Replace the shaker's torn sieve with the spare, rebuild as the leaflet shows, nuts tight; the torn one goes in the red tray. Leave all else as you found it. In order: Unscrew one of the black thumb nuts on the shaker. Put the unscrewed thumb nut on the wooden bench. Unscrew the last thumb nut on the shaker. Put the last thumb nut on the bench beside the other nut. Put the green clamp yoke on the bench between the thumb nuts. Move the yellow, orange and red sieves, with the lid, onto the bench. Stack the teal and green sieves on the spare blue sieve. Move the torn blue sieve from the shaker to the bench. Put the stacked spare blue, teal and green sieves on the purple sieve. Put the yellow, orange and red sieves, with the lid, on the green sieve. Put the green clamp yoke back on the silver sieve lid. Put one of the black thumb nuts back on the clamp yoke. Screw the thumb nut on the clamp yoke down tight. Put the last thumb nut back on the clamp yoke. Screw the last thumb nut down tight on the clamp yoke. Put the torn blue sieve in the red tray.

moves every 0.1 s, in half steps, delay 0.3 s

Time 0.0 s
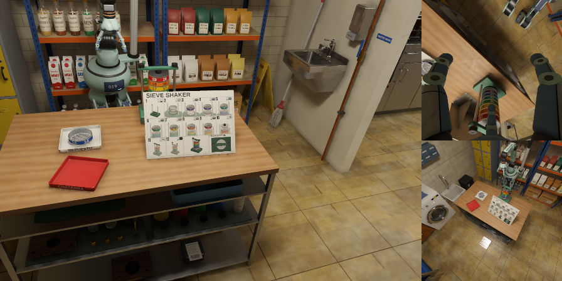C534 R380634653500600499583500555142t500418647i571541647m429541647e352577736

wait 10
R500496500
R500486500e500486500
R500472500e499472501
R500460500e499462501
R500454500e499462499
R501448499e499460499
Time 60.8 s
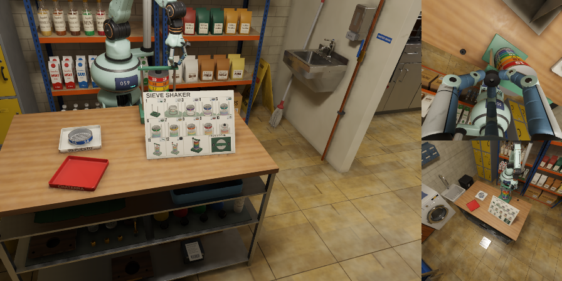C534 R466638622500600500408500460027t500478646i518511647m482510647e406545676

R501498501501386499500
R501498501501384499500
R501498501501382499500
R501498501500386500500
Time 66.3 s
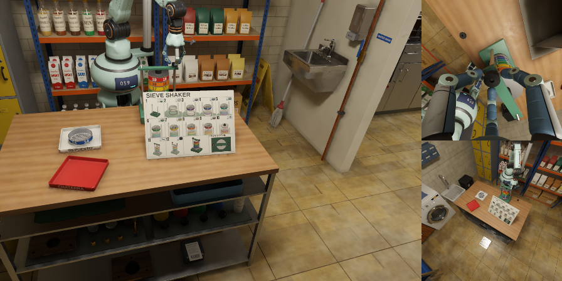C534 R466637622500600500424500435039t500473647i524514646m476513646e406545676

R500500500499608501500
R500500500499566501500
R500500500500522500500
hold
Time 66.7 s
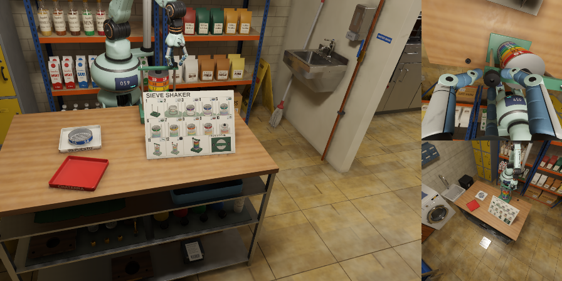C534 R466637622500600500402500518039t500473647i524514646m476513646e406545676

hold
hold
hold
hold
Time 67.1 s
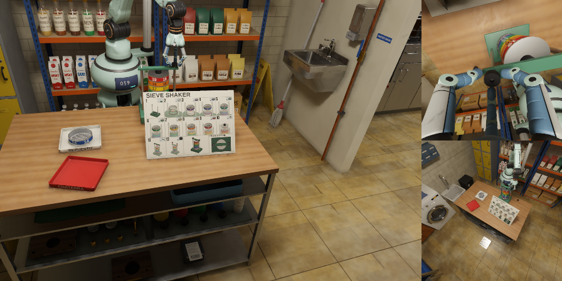C534 R466637622500600500411500546039t500473647i524514646m476513646e406545676

R500502500
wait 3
R500500500500498500500t500505500i496498500m504498500
R500500500500496500500
R500500500500492500500t500506500i496498500
R500500500500480500500t500506500i496497500m504498500
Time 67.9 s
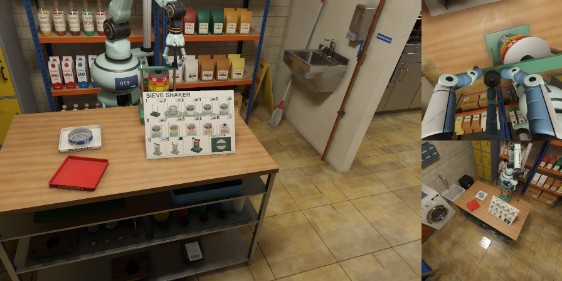C534 R466637622500600500411500546039t500473647i524514646m476513646e406545676

R500500500500444500500t500506500i496497500m504498500
R500500500500406500500t500500499i500499500m501500500
R499500501500386500500t500506497i494496497m506497497
R500500500501382499500t500511495i488492494m512493494
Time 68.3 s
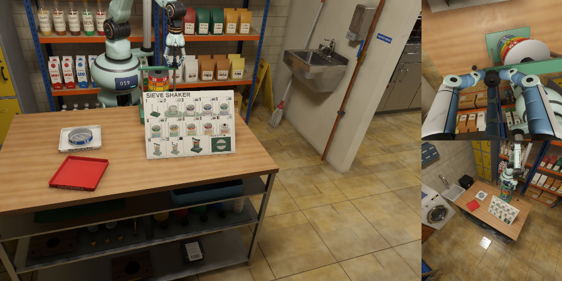C534 R466637622500600500407500538029t500479647i520512647m480511646e406545676

R500500500501384499500t500515494i483489491m516491492
R500498500501384499500t500514494
R500498500500384500500m516492492
R499500499500384500500
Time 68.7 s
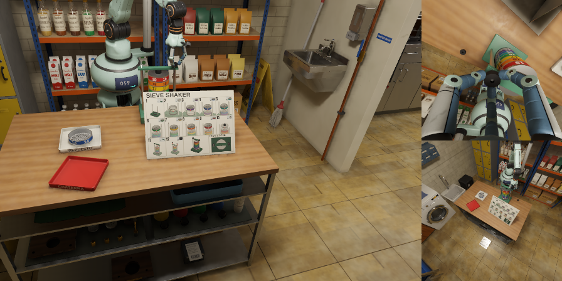C534 R466637622500600500408500461027t500480647i519512647m481511646e406545676

R499498499501384499500i485490492
R500498500501384499500
R501500499500382500500
R501498499500384500500
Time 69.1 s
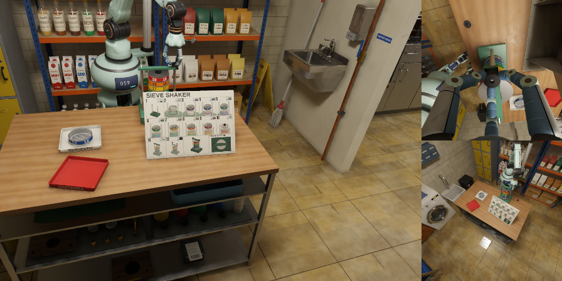C534 R466637622500600500473500404025t500480647i518511646m481510646e406545676

R501498499501386499500
R501500499501386499500
R501498499500386500500
R501498499500384500500
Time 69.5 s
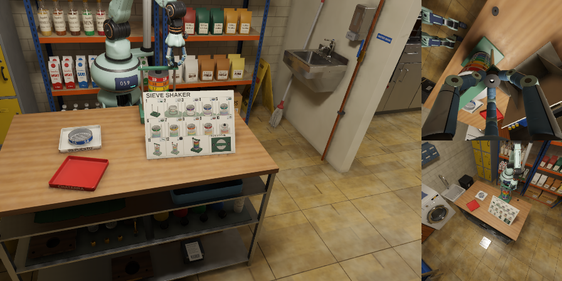C534 R466637622500600500557500418025t500480647i518511646m481510646e406545676

R503500500500384500500
R503498500501384499500
R503498500501384499500
R503500500500382500500
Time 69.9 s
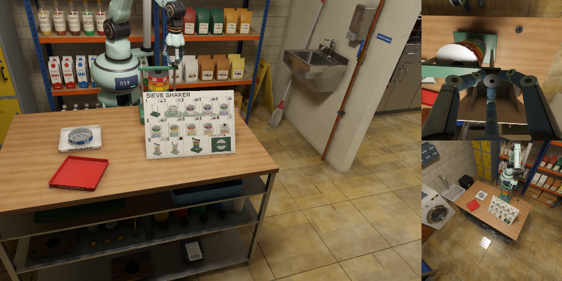C534 R466637622500600500600500492025t500480647i518511646m481510646e405545676

R501498501500386500500
R501498501500382500500
R501500501501386499500
R501498501501382499500i485489491m516493492
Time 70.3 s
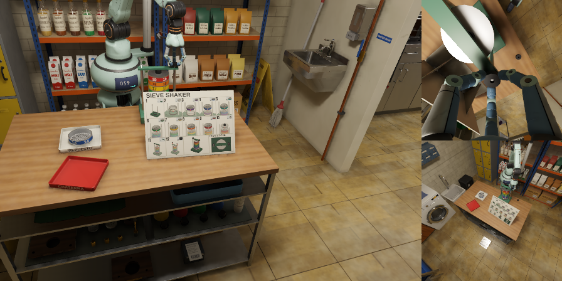C534 R466637622500600500570500572025t500480647i518511646m481510646e405545676

R501498501500386500500
R501498501500392500500
R500498503500434500500
R499500501500476500500
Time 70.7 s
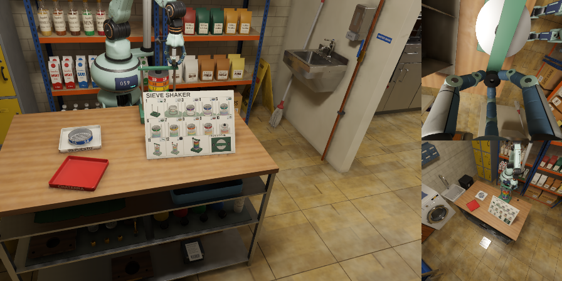C534 R466637621500600500488500599025t500480647i518511646m481510646e406545676

hold
hold
R500498500500504500500t500510496i488493494m511494495
R500498500500506500500t500504498i496497498m504498498
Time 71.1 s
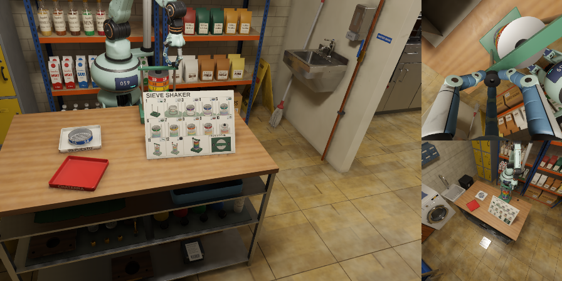C534 R466637622500600500440500580025t500480647i519510646m482511646e406545676

R499500501500508500500t500499500i501500500m499500500
R499500501500518500500t500497500i502502500m497501500
R500500500500556500500t500495500i504503500m496502500
R500500500500596500500t500493499i504504499m494503500
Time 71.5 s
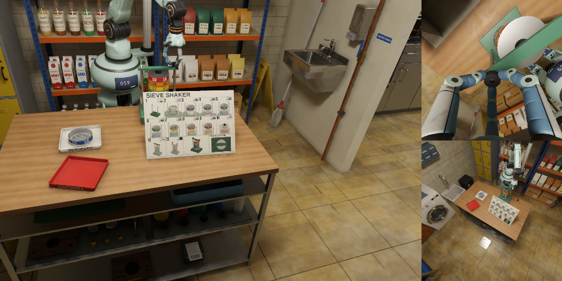C534 R466637622500600500441500581026t500480647i519511647m482511646e406545676

R500500500500614500500t500495500i503502500m497501501
R500500500500614500500t500498500i501501500
R500500500500618500500
R500500500499616501500t500501500
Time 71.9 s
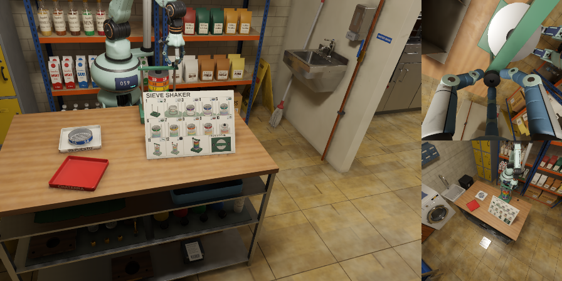C534 R466637622500600500480500598036t500474647i523513646m478513646e406545676

R500500500499614501500
R500500500500618500500
R500500500500616500500
R500500500500614500500
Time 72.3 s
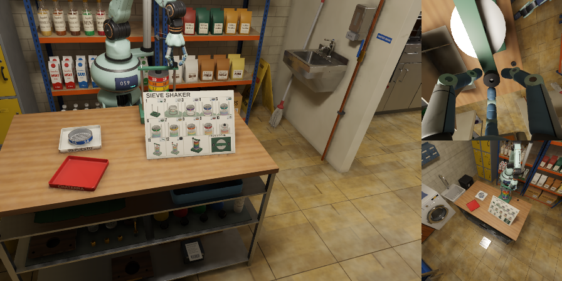C534 R466637622500600500562500578039t500472647i524514646m476513647e405545676

R500500500500616500500
R500500500500616500500
R500500500500614500500
R500500500500614500500
